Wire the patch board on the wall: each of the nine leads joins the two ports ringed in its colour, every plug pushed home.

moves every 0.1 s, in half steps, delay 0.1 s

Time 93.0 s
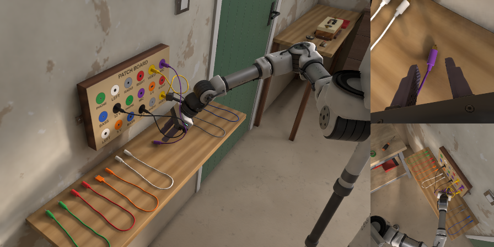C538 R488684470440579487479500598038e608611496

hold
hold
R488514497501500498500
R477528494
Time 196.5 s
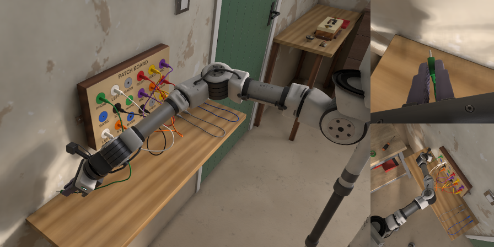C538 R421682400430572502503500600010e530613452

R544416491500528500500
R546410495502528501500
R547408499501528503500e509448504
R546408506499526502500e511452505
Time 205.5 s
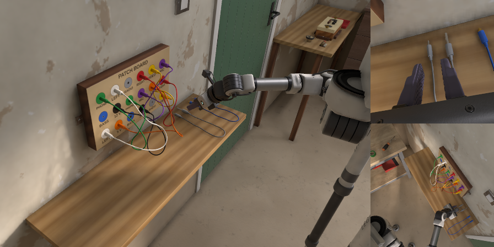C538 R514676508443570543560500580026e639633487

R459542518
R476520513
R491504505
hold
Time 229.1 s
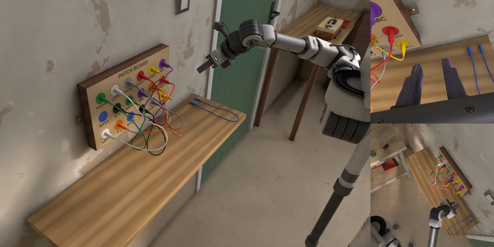C538 R523629500444573539557500582029e640610490

R533582562502500501500e545560474
R528586559502500501500e536560475
R522588557502500501500e529558476
R515590553502500501500
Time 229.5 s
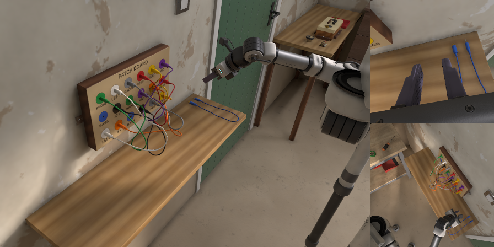C538 R530647514443572540557500582029e650624484

R509594548501500503500
R501596547503500503500
R492594547e487554490
R480590548502500501500
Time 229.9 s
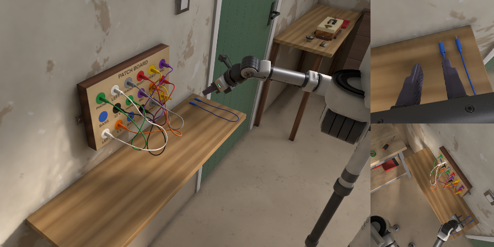C538 R531668525442570541557500582029e653635480

R469582548502498501500
R466560541
R469536530
R482514516
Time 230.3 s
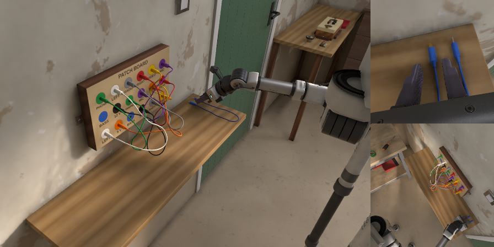C538 R524684535441570540556500583029e646643481

R496502505
R500498500
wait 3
R500498500
hold
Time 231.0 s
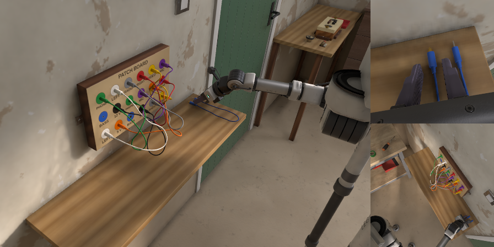C538 R523685536441570541557500582029e643644482

hold
R487512505498500499495
R476526509497500497500
R478530510
R488524508499502497500
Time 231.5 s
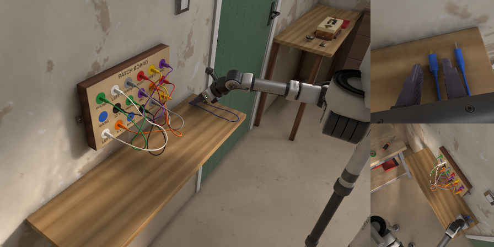C538 R520687537442571540557500583029e640644483

R495512502e490512498
R498504499
hold
hold
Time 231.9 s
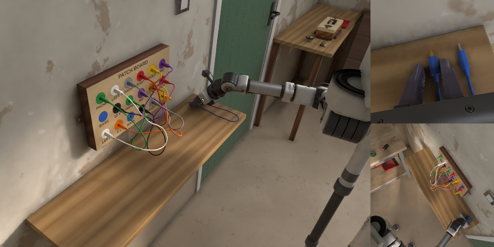C538 R519691538443572540557500582024e637646483

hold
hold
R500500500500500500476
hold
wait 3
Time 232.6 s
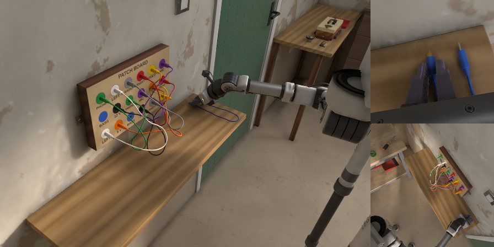C538 R519691538443572540557500582012e637646483

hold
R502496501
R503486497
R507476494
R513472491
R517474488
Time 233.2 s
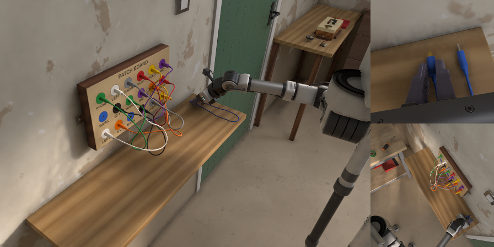C538 R520688537443572540557500582012e638644483

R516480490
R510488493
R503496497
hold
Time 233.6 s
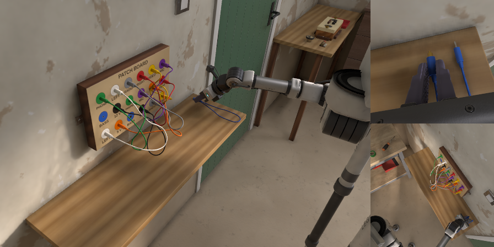C538 R523683535443572540557500582012e642642483

hold
R508490477497500497500
R516482450493498492500
R517482424491498487500e515484500
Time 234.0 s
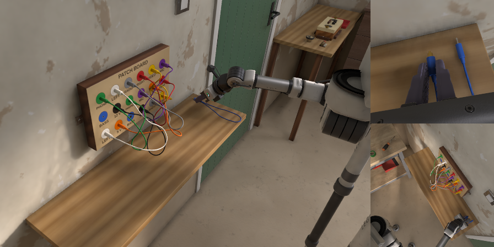C538 R524682531444573539557500582012e643642483

R512486407490496484500
R505492399490494484500
R501498397490494484500
R497502395490494484500e479492512
